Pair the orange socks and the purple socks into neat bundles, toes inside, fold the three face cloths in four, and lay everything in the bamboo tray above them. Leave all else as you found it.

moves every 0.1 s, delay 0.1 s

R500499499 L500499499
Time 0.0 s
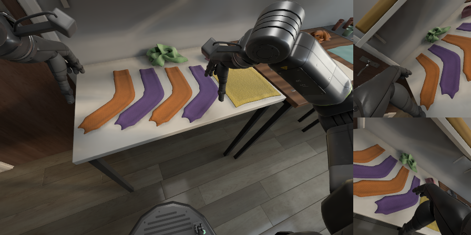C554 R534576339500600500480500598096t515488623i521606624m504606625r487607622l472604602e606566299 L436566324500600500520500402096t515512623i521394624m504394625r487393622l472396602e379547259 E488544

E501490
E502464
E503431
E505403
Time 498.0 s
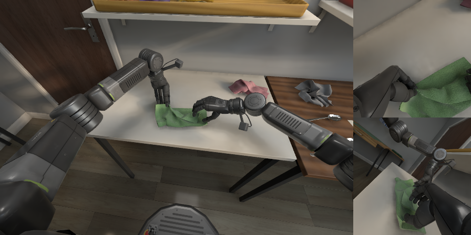C551 R525626350455588515416453528036t515522624i521572625m504572625r487572622l472574610e609586274 L488625370513584447493447415000t514459625i520450625m504449625r487453621l473451610e430578313 E508546

hold
R499499501
R497500502501500501500
R495500503501500502500
R494500503501500503500
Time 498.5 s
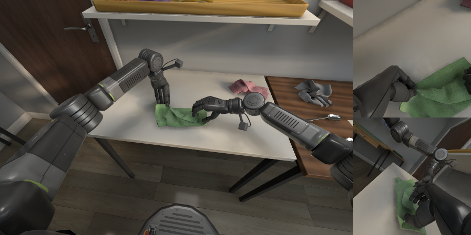C551 R524626350455588515417452528036t515522624i521572625m504572625r487572622l472574610e608586275 L488625370513584447493447415000t514459625i520450625m504449625r487453621l473451610e430578313 E508546

R494500503
R493500502
R493499502
R492499501
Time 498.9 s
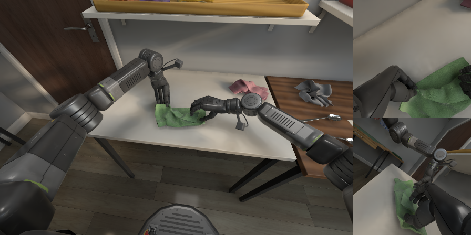C551 R522626352453587516418450527036t515522624i521572625m504572625r487572622l472574610e606588276 L488625370513584447493447415000t514459625i520451625m504449625r487453621l473451610e430578313 E508546

R492499501e496498505
R492499500e497497505
R494499500
R495499499
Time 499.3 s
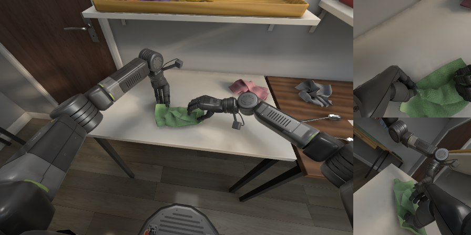C551 R519626352453587516418450527036t515522624i521572625m504572625r487572622l472574610e605587277 L488625370513584447493447415000t514459625i520451625m504449625r487453621l473451610e430578313 E508546

hold
R498499499
hold
hold
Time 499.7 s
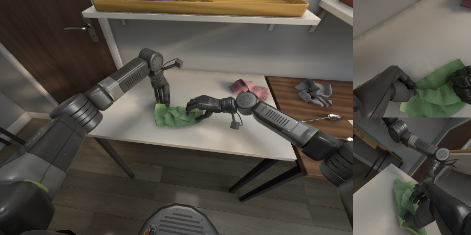C551 R518626352453587516418450527036t515522624i521572625m504572625r487572622l472574610e604587278 L488625370513584447493447415000t514459625i520451625m504449625r487453621l473451610e430578313 E508546

hold
R502499498
R505499497
R507499496
R508499496t501500500
R509499495
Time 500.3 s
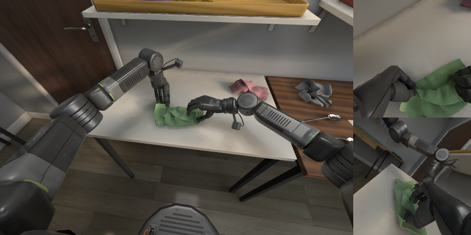C551 R520626352453587516418450527035t515522624i521572625m504572625r487572622l472574610e606587276 L488625370513584447493447415000t514459625i520451625m504449625r487453621l473451610e430578313 E508546

R510499495
R510499495
R509499495t500499500
R507499495
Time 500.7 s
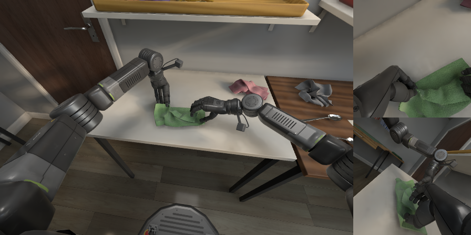C551 R524626350453587516418450527035t516523624i521572625m504572625r487572622l472574610e608587274 L488625370513584447493447415000t514459625i520451625m504449625r487453621l473451610e430578313 E508546

R506499496
R504499498t499499500
hold
hold
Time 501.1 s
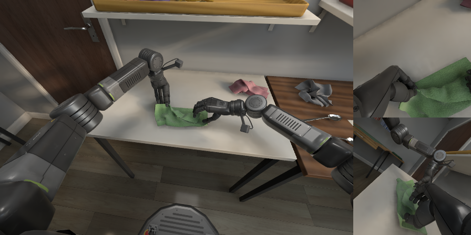C551 R526626349453587516418450527035t515522624i521572625m504572625r487572622l472574610e609587273 L488625370513584447493447415000t514459625i520450625m504449625r487453621l473451610e430578313 E508546

Rt499498500
R500498499500501500500t500495500i500503500m500503500r500503500l500503500
R502494499500504499500t500490500i500507500m500508500r500508500l500508500
R504489498500507499500t500489500m500507500
R504485497500509499500t500491500
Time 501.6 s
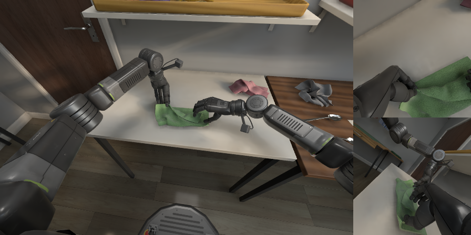C551 R527625349454587518419451531049t515514624i521578625m504578625r487578622l472581610e611585272 L488625370513584447493447415000t514459625i520450625m504449625r487453621l473451610e430578313 E508546

R503484497499510498500t500498500
R501487498498511497500t500502500e512474501
R500489498497512497500t500503500e510470504
R499491498497513498500e508466505
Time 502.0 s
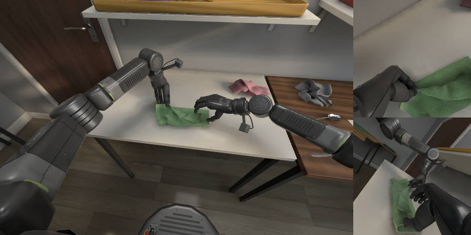C551 R528620349460589522423454544052t515513624i521579625m504579625r487580622l472582610e616576271 L488625370513584447493447415000t514459625i520450625m504449625r487453621l473451610e430578313 E508546

R498491498497513498500
R499492498497512498500t500501500e502460509
R498493496496511498500e500472507
R497493495496511499500e500491502
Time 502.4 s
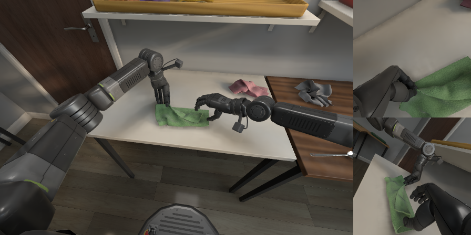C551 R528617348466591524430459558051t515514624i521579625m504579625r487580622l472582610e618562274 L488625370513584447493447415000t514459625i520450625m504449625r487453621l473451610e430578313 E508546

R496493496496512499500
R497493497496514499500
R497493497496516498500
R497493496497516498500
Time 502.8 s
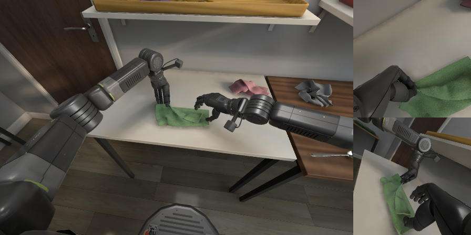C551 R527615347472593524441463572050t515514624i521579625m504579625r487580622l472582610e618569272 L488625370513584447493447415000t514459625i520450625m504449625r487453621l473451610e430578313 E508546

R496494496497515498500
R496496495496514498500
R495496495496514498500
R495496495497513499500
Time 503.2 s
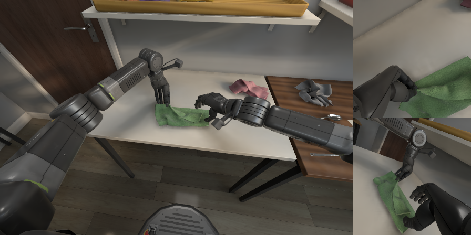C551 R526614345479595524456469584050t515514624i521579625m504579625r487580622l472582610e615574274 L488625370513584447493447415000t514459625i520450625m504449625r487453621l473451610e430578313 E508546

R495497495497512499500
R495498495497511499500
R495498495497510499500
R496499495498508499500
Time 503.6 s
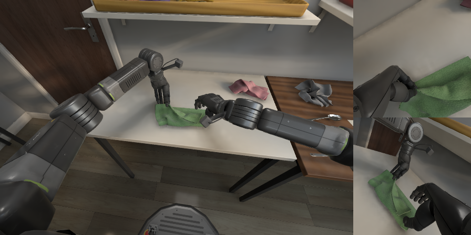C551 R524613344484596523469473591050t515514624i521579625m504579625r487580622l472582610e611576276 L488625370513584447493447415000t514459625i520450625m504449625r487453621l473451610e430578313 E508546

R498499497499505499500
hold
hold
R498501503499504499500t500499500i500502500m500501500r500501500l500501500
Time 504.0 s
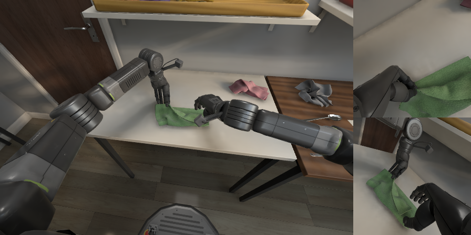C551 R524613343486596523473474593050t515514624i521579625m504579625r487580622l472582610e610577277 L488625370513584447493447415000t514459625i520450625m504449625r487453621l473451610e430578313 E508546

R495503506497508498500t500493500i500507500m500507500r500507500l500507500
R493505508496511497500t500488500i500512500m500512500r500512500l500511498e480500517
R493505509496512496500t500486500i500514500m500514500r500514500l500512497
R494507510496513496500
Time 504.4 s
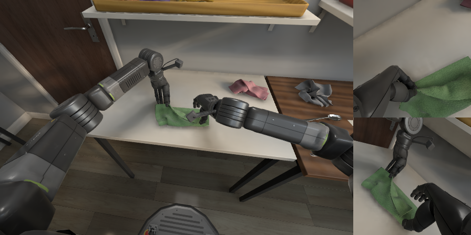C551 R522615346492598520484479597073t515503624i521591625m504591626r487591622l472592608e604577283 L488625370513584447493447415000t514459625i520450625m504449625r487453621l473451610e430578313 E508546

R494508509496513496500
R495509508496512497500
R496510506497510497500
R498511504497509498500
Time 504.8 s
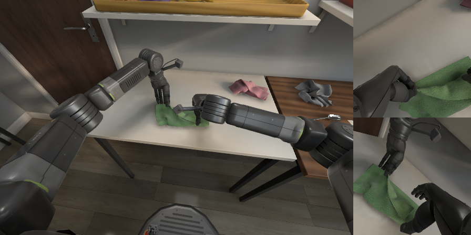C551 R520619350499599515500485599082t515498624i521595625m504595625r487596622l472597606e595579288 L488625370513584447493447415000t514459625i520450625m504449625r487453621l473451610e430578313 E508546

R499512501498507498500
R500512500498506499500
R500513499498504500500
R500512499499503500500
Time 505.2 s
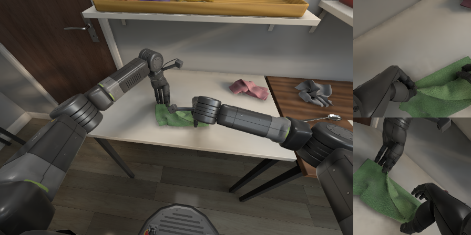C551 R520625350502599512508488599082t515498624i521595625m504595625r487596622l472597606e591582289 L488625370513584447493447415000t514459625i520450625m504449625r487453621l473451610e430578313 E508546

R500512499499502500500
R500511499499502500500
R500509499499501501500e499502500
R500505499
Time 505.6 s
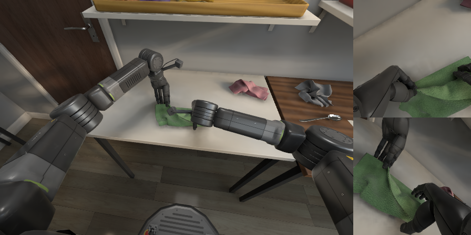C551 R520629350502599510510490599082t515498624i521595625m504595625r487596622l472597606e590584289 L488625370513584447493447415000t514459625i520450625m504449625r487453621l473451610e430578313 E508546

hold
hold
hold
R500499498501500500500t500506500i500494500m500495500r500494500l501487503
R500499496t500512500i500488500m500489500r500489500
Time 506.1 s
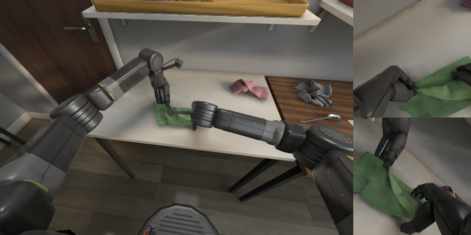C551 R520630350501599511510489599080t515499624i521594625m504594625r487594622l472594607e590584289 L488625370513584447493447415000t514459625i520450625m504449625r487453621l473451610e430578313 E508546

R500499495502501500500t500512500i500487500m500488500r500488500l500489502
R500498495t500501500i500499500m500500499r500494500l500500501
R500499495502500500500t500509500i500496500m500498500r500494500l500498500
R500499495t501521498i500490499m500495499r500495500l500497500
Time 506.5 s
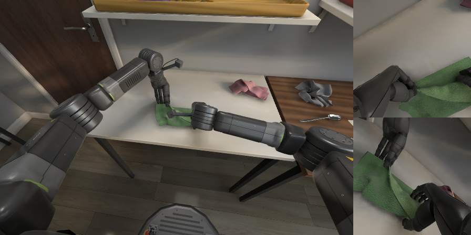C551 R520630348501599513511487599062t515509624i521585625m504587625r487583622l473585610e591584288 L488625370513584447493447415000t514459625i520450625m504449625r487453621l473451610e430578313 E508546

R500499495502500500500t502532494i499482498m500489499
R500499495t500497500i500499500m500499500r501500500l500501500
R500499495t499496502i500500501m500500501r500499500l500499500
R500499495501500500500t500501501i500497500m500497500r500494500l500493500
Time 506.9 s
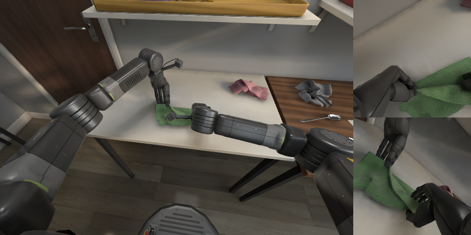C551 R520630347501599515511485598041t515522624i521576625m504581625r488580622l472582610e591585287 L488625370513584447493447415000t514459625i520450625m504449625r487453621l473451610e430578313 E508546

Rt501513498i500492499r500492500l500492500
Rt500508498i500495499l500494500
Rt500501500m500498500r500495500l500496500
Rt499497501i500500501r500496500l500496500
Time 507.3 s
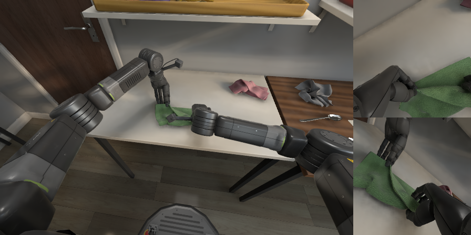C551 R520630346501599515511485598026t516532622i521569624m504576625r488572622l472573610e591585287 L488625370513584447493447415000t514459625i520450625m504449625r487453621l473451610e430578313 E508546

Rt499496502i500501501
Rt500497501
Rm500499500r500498500l500498500
Rt500499500i500499500
R500498499501500500500t500499500r500499500
R501496500t500497500i500501500m500499501r500502500l500502500
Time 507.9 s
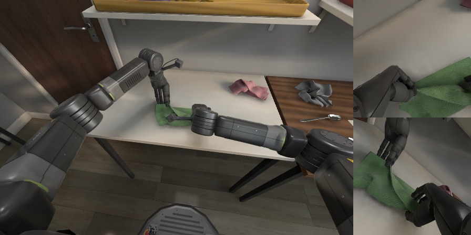C551 R520629346501599516511484598029t515528624i521569625m504574625r488568622l472569610e591585287 L488625370513584447493447415000t514459625i520450625m504449625r487453621l473451610e430578313 E508546

R501495500502500499500t500494500i500503500m500498500r500504500l500505500
R501493501503500499500t500494500m500498500r500505500
R500493501503500499500
R500492502504500500500
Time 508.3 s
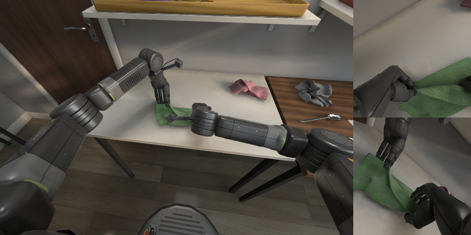C551 R520628347503598519511481598036t515522624i521572625m504573625r488572622l472574610e592585287 L488625370513584447493447415000t514459625i520450625m504449625r487453621l473451610e430578313 E508546

R500492502504500500500
R501492502505500499500
R501492503506500499500
R501492503507500499500
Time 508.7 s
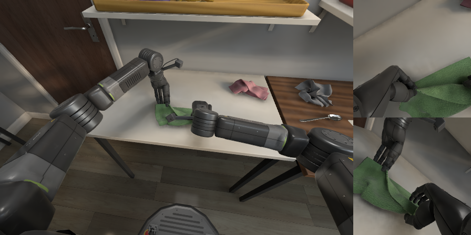C551 R520625349503597525511475596036t515521624i521572625m504572625r488573622l472574610e592584288 L488625370513584447493447415000t514459625i520450625m504449625r487453621l473451610e430578313 E508546

R501493503507500500500
R501494502507500500500e501498500
R501494503507500499500
R501494503507500499500
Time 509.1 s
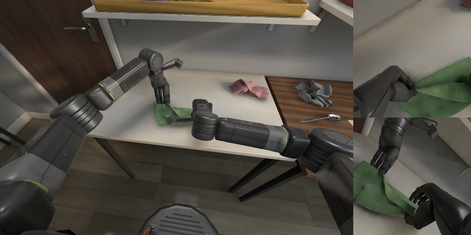C551 R521623350504594534510466593036t515521624i521572625m504572625r488573622l472574610e592584287 L488625370513584447493447415000t514459625i520450625m504449625r487453621l473451610e430578313 E508546

R501495503506500499500
R501496503506500500500
R501497503505500500500
R501497502504500500500
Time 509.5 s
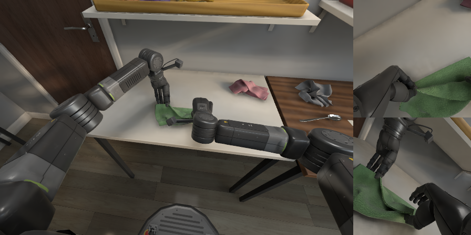C551 R521621352505591541510458590036t515521624i521572625m504572625r488573622l472574610e593585287 L488625370513584447493447415000t514459625i520450625m504449625r487453621l473451610e430578313 E508546

R501498502503500499500
hold
hold
hold
